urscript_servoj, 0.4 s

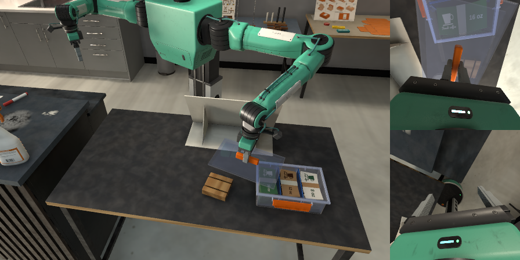R joints 91 83 -81 125 -84 99 -115, 424 -417 323, 0 -1 -100, -39 -92 1, 110. L joints 78 100 -97 111 86 -72 -66, 368 594 151, 0 -1 -100, 98 21 -1, 15. Torso joints 789. Base. Camera 1036 918 893, -58 -51 -64, -64 76 -2
servoj([1.5967, 1.4539, -1.4085, 2.1764, -1.4691, 1.7292, -2.0095]) # right
rq_move(0) # right
servoj([1.3571, 1.7504, -1.6876, 1.9421, 1.4977, -1.2521, -1.1573]) # left
rq_move(220) # left
set_torso([0.789])
set_base([0.000, 0.000, 0.0000])

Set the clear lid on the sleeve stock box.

servoj([1.5969, 1.4529, -1.4085, 2.1755, -1.4692, 1.7299, -2.0095]) # right
servoj([1.3645, 1.8419, -1.6892, 1.7040, 1.5905, -1.2523, -1.2907]) # left
rq_move(255) # left
set_base([0.000, 0.000, -0.0001])
